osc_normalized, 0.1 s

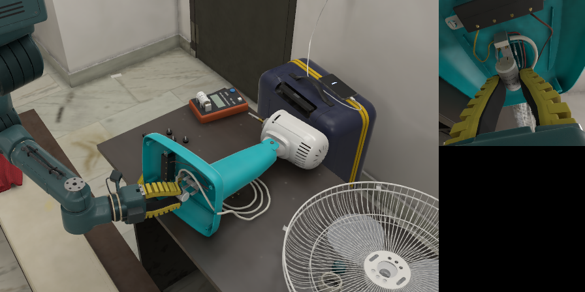R 245 -187 837, 96 -26 -10, 11 1 99, 19. Base. Camera -161 -921 1764, 43 60 -68, 81 -58 0

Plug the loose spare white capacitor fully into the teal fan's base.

[0.030, 0.001, -0.004, 0.002, 0.005, -0.004, 0.83, 0.000, 0.000, 0.000]
